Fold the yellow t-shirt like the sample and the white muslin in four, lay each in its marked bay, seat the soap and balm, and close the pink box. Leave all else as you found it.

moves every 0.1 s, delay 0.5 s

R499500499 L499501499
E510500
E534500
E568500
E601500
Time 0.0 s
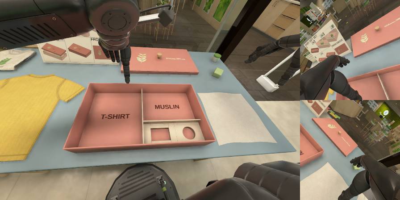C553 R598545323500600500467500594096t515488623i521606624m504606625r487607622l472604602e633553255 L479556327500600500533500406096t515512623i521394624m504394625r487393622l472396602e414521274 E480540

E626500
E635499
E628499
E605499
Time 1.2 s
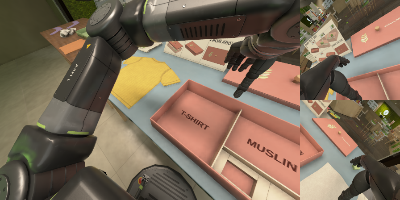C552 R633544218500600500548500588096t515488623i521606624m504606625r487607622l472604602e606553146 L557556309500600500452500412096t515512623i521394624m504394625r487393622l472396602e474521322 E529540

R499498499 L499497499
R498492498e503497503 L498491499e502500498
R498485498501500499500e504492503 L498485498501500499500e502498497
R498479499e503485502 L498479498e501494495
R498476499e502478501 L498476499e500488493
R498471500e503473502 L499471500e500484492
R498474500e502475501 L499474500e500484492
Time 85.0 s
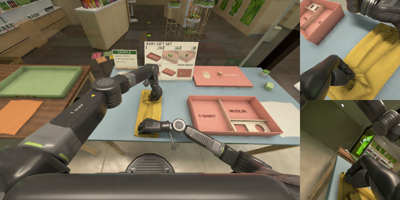C553 R484646303433575501426433507000t515538625i521551626m503549626r487547622l472549610e595618259 L501645363459591500416462539000t513453623i522453625m504449626r487453622l473451610e457572316 E500552

R499501500
hold
hold
hold
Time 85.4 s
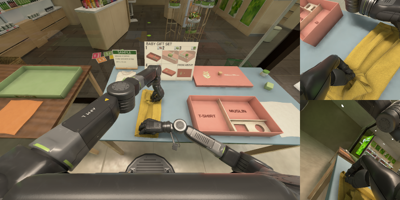C553 R485647303433574501426433507000t515538625i521551626m503549626r487547622l472549610e595619258 L503646362457590500418461542000t513453623i522453625m504449626r487453622l473451610e470573312 E500552

R499501500 L499501501
hold
hold
hold
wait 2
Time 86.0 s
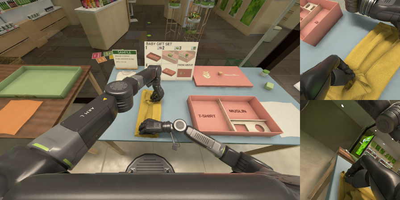C553 R485647303433574501426433507000t515538625i521551626m503549626r487547622l472549610e595619258 L503646362457590500418461542000t513453623i522453625m504449626r487453622l473451610e469573312 E500552

Ri498481492r500501500 Lt505474486i497515493m500509495
Rt503524490i499490495m501498497r500505500l499505500 Lt504485493i498506497m500502498r500495500l499496500
Rt501504497i500506500m501510500r500512500l499511500 Lt503506499i500493500m500492499r500488500l498488501
Rt500492499i499508499m500516501r500515501l499519501 Lt504514501i501485502m500487500r500484501l498483500
Rt500488500i500515501m500512500r501509500l501513500 Lt503518502i501485501r501490499l500489500
Rt500488501i500511500m500508500r500508500 Lt502515502i500487500m500492500r500492499l501495499
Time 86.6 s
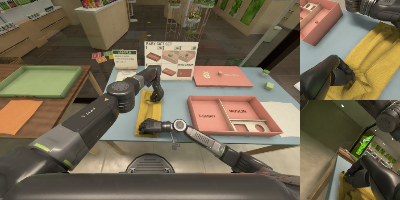C553 R485647303433574501426433507000t515538625i521551626m503549626r487547622l472549610e595619258 L503646363457590500418461542000t513453623i522453625m504449626r487453622l473451610e471573311 E500552

Rt500495500i500505499m500503499 Ll501496499
Rt500499500i500500499m500501500r500503500 Li499497500
Rt500501500i500499500 Li499499500
hold
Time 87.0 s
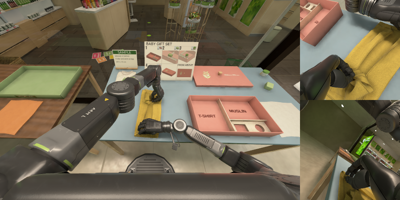C553 R485647303433574501426433507003t515539623i521556625m504558626r487558622l471561610e595619258 L503646363457590500418461542000t513457623i522447625m504442625r487442622l471440610e471573311 E500552

hold
hold
hold
hold
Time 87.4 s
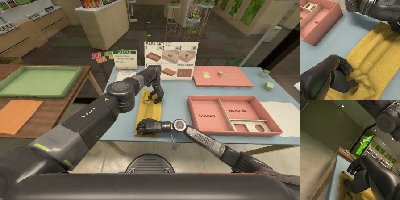C553 R485647303433574501426433507022t515528624i521565625m504565625r487565622l472567610e595619258 L503646363457590500418461542023t515472625i522434625m504434625r487434621l472432609e471573311 E500552

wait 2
R500500500 L501499499500499499500
R502499499500499499500 L503497499501498499500
R504497499500499498500 L503495499502497498500
R506496499500499497500 L504495499502496497500
R507495500500500497500 L503494499502495497500
R509494500500500496500e513487508 L502493499502494496500
R511492500499501495500 L499492500503493495500
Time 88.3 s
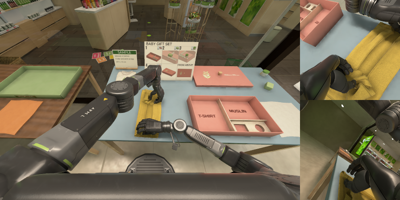C553 R485646303433574501426433507021t515529624i521565625m504565625r488565622l472567610e595619258 L503646362458591500417462541023t515472625i521434625m504434625r487434621l472432609e470573312 E500552

R514491501499502493500 L497491500503492494500
R516489503497505491500 L494490500503491493500
R520487504495507489500 L492488500503490492500
R522484507493510488500 L488488501503489492500
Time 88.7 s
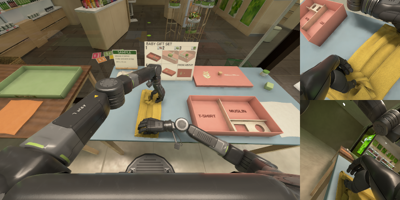C553 R487645303436577501423436506021t515529624i521565625m504565625r488565622l472567610e598616259 L505643362461592500414463535023t515472625i521434625m504434625r487434621l472432609e461572315 E500552

R523484507492512487500 L487489501503488491500
R524484509493514486500 L486491501503489491500
R524485509494514486500 L485494501502490491500
R522486511495513486500 L485498501501492492500
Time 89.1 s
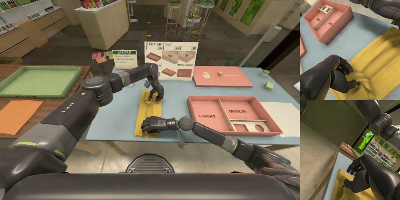C553 R494641304445583501417445511021t515529624i521565625m504565625r488565622l472567610e605610263 L504640362468595500408469524023t515472625i521434625m504434625r487434621l472432609e448571317 E500552

R521487511495512487500 L484501501501493492500
R519487513496512488500 L483502501501494493500
R519488513497512488500 L481502502501494494500
R517489513498511489500 L481503502500495494500
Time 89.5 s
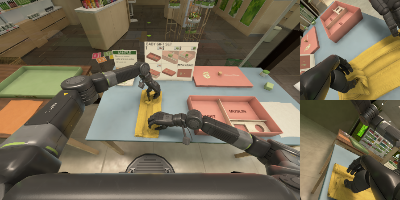C553 R504635307461592501412462530021t515529624i521565625m504565625r488565622l472567610e612601265 L500635363480598500402480508023t515472625i521434625m504434625r487434621l472432609e432571317 E500552

R517490513499510489500 L481504502500496495500
R515491513499510490500 L482504501500497495500
R514492512499509491500 L483505501500497496500
R512493511499508492500 L484505502500497496500
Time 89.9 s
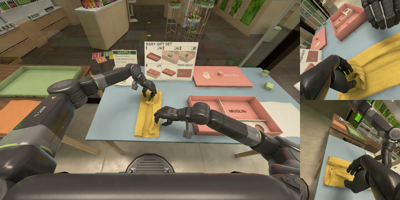C553 R514629313479598500414482548021t515529624i521565625m504565625r488565622l472567610e614597268 L493635364491600500400491498023t515472625i521434625m504434625r487434621l472432609e418574313 E500552

R510494510499507492500 L486505501500498497500
R506497506 L491504500
hold
hold
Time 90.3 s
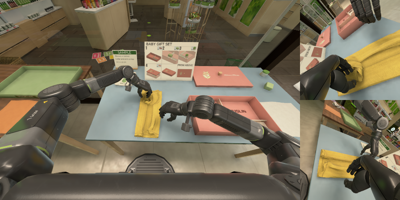C553 R521625318492600501420494560021t515529624i521565625m504565625r488565622l472567610e614595272 L486636364498600500400498492023t515472625i521434625m504434625r487434621l472432609e411576310 E500552

hold
hold
L497504499t500494500i500505500m500505500r500504500l500505500
L493507498
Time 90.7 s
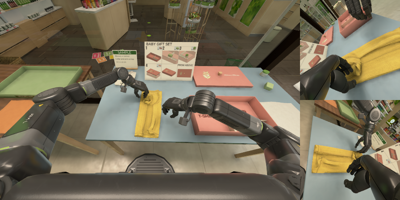C553 R524623321499600500424500565021t515529624i521565625m504565625r488565622l472567610e613594275 L483638365500600500400500491023t515472625i521434625m504434625r487434621l472432609e409578308 E500552

L491511498t500494500i500505500m500505500r500504500l501505500
L491513498t500499500i500501500m501500500r500504500l501504500
L494515498t500492497i500505498m500502499
L496515499t500498500i500502500m500502500r500501500l500501500
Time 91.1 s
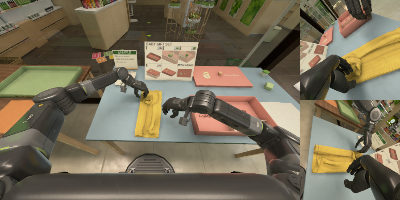C553 R524623321499600500424500565021t515529624i521565625m504565625r488565622l472567610e613594275 L482638365500600500400500491023t515472625i521434625m504434625r487434621l472432609e409578308 E500552

L499514499t500495499i500502500m500501500r500501500l500501500e503503501
L500512499t501487496i500506498m500503499
L501507500t500502500i500501500m500502500
Lt500499500i500501500m500501500r500505500l500504500
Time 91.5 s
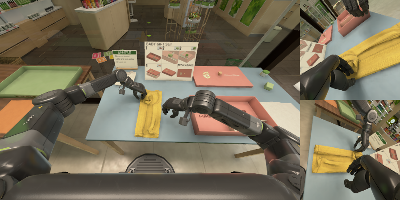C553 R524623321499600500424500565021t515529624i521565625m504565625r488565622l472567610e613594275 L479642364500600500400500491012t515466625i521439625m504439625r487440621l473438609e407580307 E500552

Lt499508502i500498501m500500501r500500501l500500501
Lr500499500l500499500
hold
L502501499t500502501
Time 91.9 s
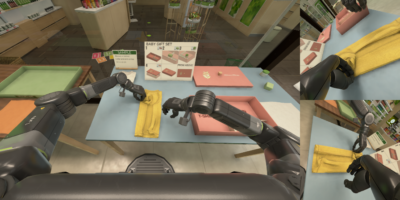C553 R524623321499600500424500565021t515529624i521565625m504565625r488565622l472567610e613594275 L479647364500600500400500491000t516456622i521445624m504442624r487441621l473440609e408581306 E500552

L505501500
L508501500
L510500500
L511500500500499500500
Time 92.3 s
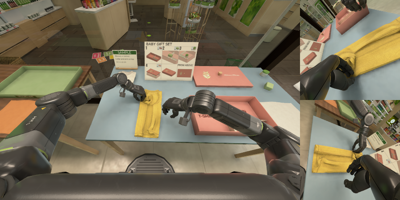C553 R524623321499600500424500565021t515529624i521565625m504565625r488565622l472567610e613594275 L479647364500600500400500491006t515463624i521443625m504442625r487442622l473440609e408582306 E500552

L512500500
L513501500500499500500
L514501500500499500500
L515501500
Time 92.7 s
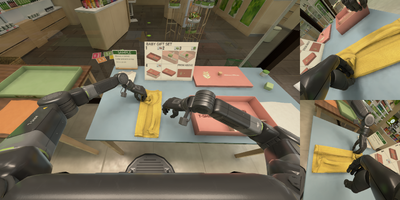C553 R524623321499600500424500565021t515529624i521565625m504565625r488565622l472567610e613594275 L481647364500600500400500491007t515465625i521443625m504442625r487441621l473440609e409582307 E500552

L516500500500499500500
L518500500500498500500
L520501501
L522501501500498500500
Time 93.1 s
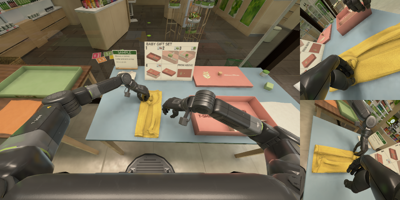C553 R524623321499600500424500565021t515529624i521565625m504565625r488565622l472567610e613594275 L486647365500600500401500489007t515465625i521443625m504442625r487441621l473440609e412582308 E500552

R500501500 L524501501e518496507
L525500501
L526500502501499500500
L525500502501498500500
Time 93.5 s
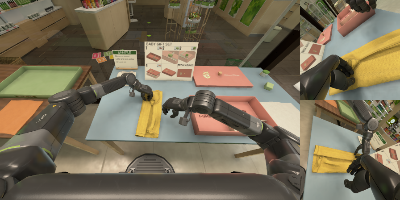C553 R524623321499600500424500565021t515529624i521565625m504565625r488565622l472567610e613594275 L493647365500600499401500487007t515465625i521443625m504442625r487441621l473440609e417582310 E500552

L522500501500498500500
L518500501500497500500
L514500501500497500500
L510499500501496500500
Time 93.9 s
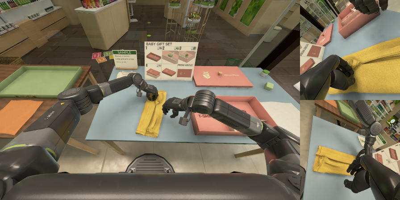C553 R524623321499600500424500565021t515529624i521565625m504565625r488565622l472567610e613594275 L502647365500600499401500486007t515465625i521443625m504442625r487441621l473440609e424582312 E500552

L506497499500495500500
L503494499500493500500
L501490499500490500500
L501485499501487500500
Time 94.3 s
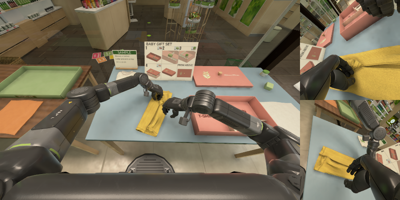C553 R524623321499600500424500565021t515529624i521565625m504565625r488565622l472567610e613594275 L511646366500600500402500483007t515465625i521443625m504442625r487441621l473440609e431582313 E500552

L500483499501486500500
L500483499500486500500e490483504
L499484499500487500500e492483504
L500488499500490500500
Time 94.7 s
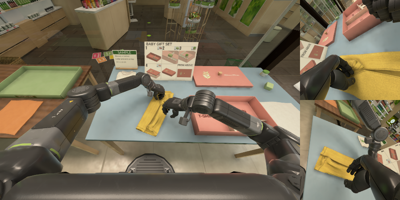C553 R524623321499600500424500565021t515529624i521565625m504565625r488565622l472567610e613594275 L513645366500600499403499475007t515465625i521443625m504442625r487441621l473440609e432581314 E500552

L500494499
L500499499500498500500
hold
hold
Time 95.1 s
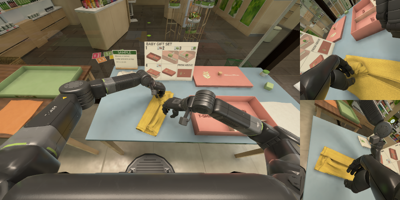C553 R524623321499600500424500565021t515529624i521565625m504565625r488565622l472567610e613594275 L513637366500600500410500456007t515465625i521443625m504442625r487441621l473440609e427573316 E500552

R503502511501499500500t500503500i500497500m500497500r500497500l500496500 L497501501500495500500t500502500i500497500m500497500r500498500l500497500
R506503523501497500500t500505500i500495500m500495500r500495500l500495500 L495501502500490500500t500508500i500491500m500492500r500492500l500492500
R509504534500496499500t500501500i500499500m500499500 L493502503500487500500t500513500i500487501m500488500r501491500l500490501
R509505537500495499500t501508498i500496499m500498499 L493502503500486500500t500516500i500484500m500484500r500488500l500488501
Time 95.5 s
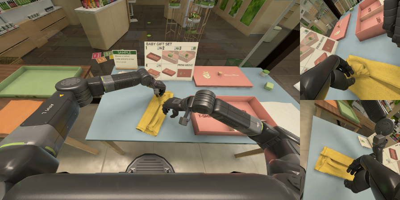C553 R524623321499600500424500565021t515529624i521565625m504565625r488565622l472567610e613594275 L514635366500600500413500451007t515465625i521443625m504442625r487441621l473440609e427572316 E500552

R509507538500494500500t500501500i500498500m500498500 L492502504500484500500t500517500i500483500m500483500r500485500l500482500
R509509538500494500500t500506498i500496499m500498499 L492502504500483499500t500518500i500483500m500482500r500480500l500483500
R509511538501494500500t501513496i500493498m500496499 L492503503500483500500t500518500i500483500m500483500r500484501l500482497
R508513535501494500500t500498501i500501500m500499500 L494504503500484500500t500518500i500483500m500483500r500484500l500485495
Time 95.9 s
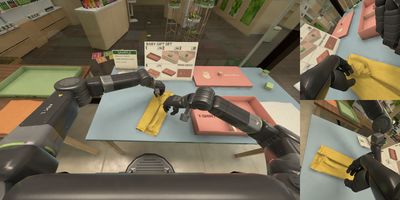C553 R526624328500600500422500562014t515532624i521561625m504562625r488561622l472563610e612593277 L512635367500600500419500442023t515472625i521434625m504435625r488435621l472432609e425572316 E500552

R506514530501494500500t500500501i500499500 L495504502500485500500t501515499i500485499m500484500r500485500l500487494e501501500
R504515524500494500500t499492503i500504502 L497504501500487500500t501510498
R502516517500494500500i500502501 L498505500500489500500r500492499
R501517512501494500500 L499507500500490500500
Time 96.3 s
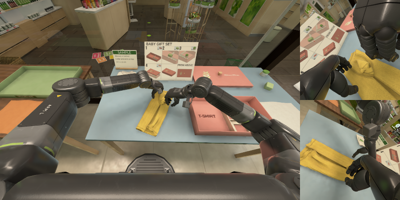C553 R529627342500600500418500557006t515537623i521558625m504560625r488560622l472562610e610592281 L509636368500600500431500427061t514491625i521415626m504415625r488416622l472413610e424572315 E500552

R500519509501495499500 L499510499500491500500t500501500i500499500r500498500
R499520507501496499500 L500513499500492500500
R498521505500496500500 L500515499500494500500
R498520503500496500500 L500515499500495501500
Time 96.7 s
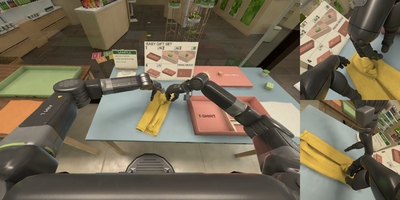C553 R532632353500600500413500549007t515537624i521558625m504559625r488560622l472562610e605592286 L508637369500600500447500415096t515509624i521397625m504397626r488399622l473400605e424573315 E500552

R497518502500497500500 L499514499500496501500
R497515501501498500500 L500512499501497500500
R498510500 L500507499
R499505499500499500500
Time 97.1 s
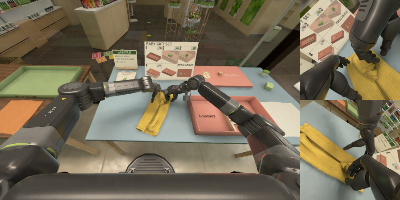C553 R532640357500600500409500542009t515534625i521559625m504559625r488560622l472562610e601595288 L508642369501600499458500409096t515510624i521396625m504396626r487396622l473400604e427577314 E500552

L499500500500500500500
hold
hold
L500501499
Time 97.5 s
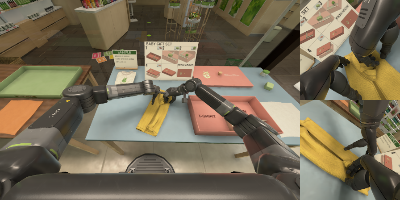C553 R531646358500600500408500539009t515534625i521559625m504559625r488560622l472562610e599597288 L508646369500600500462500407096t515510624i521396625m504396626r487396622l473400604e428580314 E500552

R500502499
R500503499
R500504499
R500504500
R499504500
R499504499
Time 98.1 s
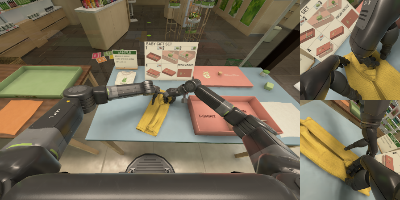C553 R531646358500600500408500539009t515534625i521559625m504559625r488560622l472562610e599597288 L508646369500600500462500407096t515510624i521396625m504396626r487396622l473400604e428580314 E500552

R499504499
R500504499
R500504499
R500504499
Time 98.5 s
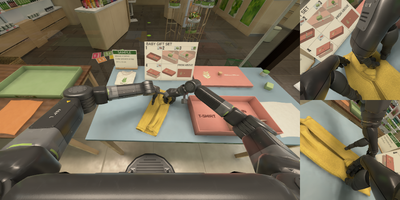C553 R531647358500600500408500539009t515534625i521559625m504559625r488560622l472562610e598598288 L508647369500600500462500407096t515510624i521396625m504396626r487396622l473400604e428580313 E500552

R500505499
Rt500499499
hold
Ri500501500m500501501
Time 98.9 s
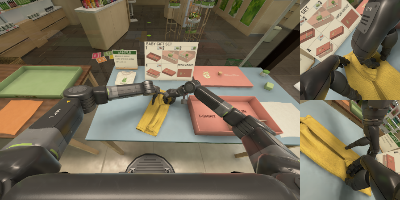C553 R531649358500600500408500539009t515534625i521559625m504559625r488560622l472562610e598598288 L508647369500600500462500407096t515510624i521396625m504396626r487396622l473400604e428580314 E500552

hold
hold
R500503499t501502500i500499500m501500500r500495500l500495500
Rt501507498i500496499m500499499r500494500l500494500
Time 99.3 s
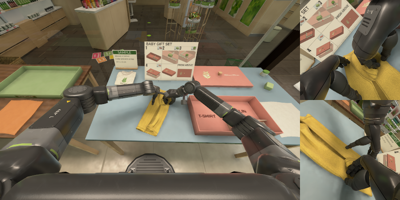C553 R531649358500600500408500539010t515534625i521559625m504559625r488560622l472562610e598598288 L508647369500600500462500407096t515510624i521396625m504396626r487396622l473400604e428580314 E500552

R500504499t501511497i500494498m500498499 L500502499
Rt501508497
R500503499t500504499i500497499r500499500 L500502499
R500503499t500502500i500498500 L499502500
Rt500501500i500499500
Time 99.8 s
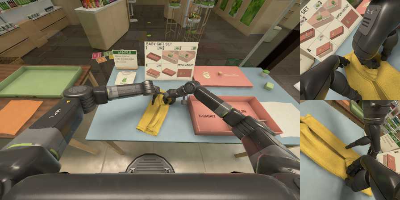C553 R531649358500600500408500539009t515534624i521559625m504559625r488558622l472559610e598598288 L508647369500600500462500407096t515510624i521396625m504396626r487396622l473400604e428580314 E500552

R500504499t500501500r500499500l500499500 L500502500
Rt500499500r500498500 L500502500
Rt500498501i500500501m500500501
Rt500497501i500501501 L499502499
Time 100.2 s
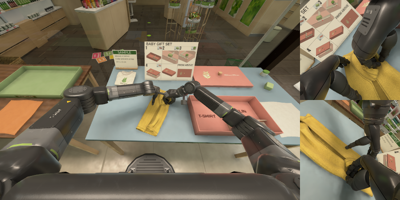C553 R531650358500600500408500539001t516540622i521556624m504557624r488554622l472556610e598599288 L508647369500600500462500407096t515510624i521396625m504396626r487396622l473400604e428580313 E500552

Rl500499500 L499502499
L500503500
L500502500
Rt500499501 L500502500
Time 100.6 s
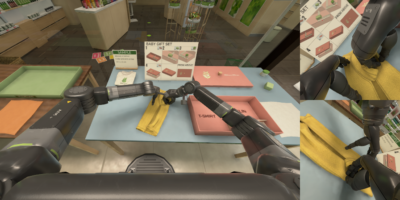C553 R531650358500600501408500539002t516539623i521555624m504557624r488553622l472555610e598599288 L508648369500600500462500407096t515510624i521396625m504396626r487396622l473400604e429581313 E500552

Rt500498501 L499502499
Rr500499500l500499500
Rt500499500
L500501500
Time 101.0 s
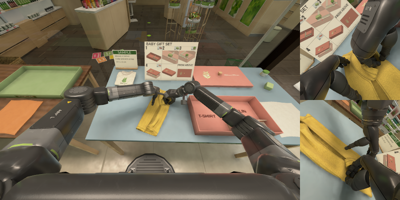C553 R531650358500600501408499539003t515537623i521555625m504557625r488552622l472554610e598599288 L508648369500600500462500407096t515510624i521396625m504396626r487396622l473400604e429581313 E500552

hold
hold
hold
L499501500
L498502500
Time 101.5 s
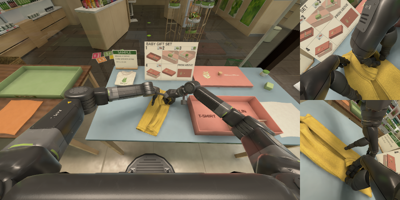C553 R531650358500600501408499539005t515536624i521555625m504557625r488552622l472553610e598599288 L508649369500600500462500407096t515510624i521396625m504396625r487396622l473400604e429581313 E500552

L496502501m501501499
L496502501
L495502502
L495502502
L495502502m499500501
L495502501
L495502501
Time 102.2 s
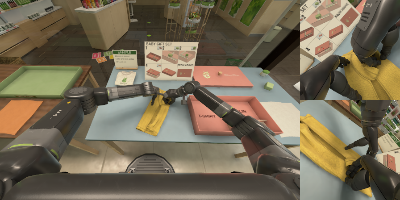C553 R531650358500600501408499539005t515536624i521555625m504557625r488552622l472553610e598599288 L507649369500600500462500407096t515510624i521396625m505396625r487396622l473400604e428581313 E500552

L494502502
L495502502
L495502502m499500500
L496501501t499499500
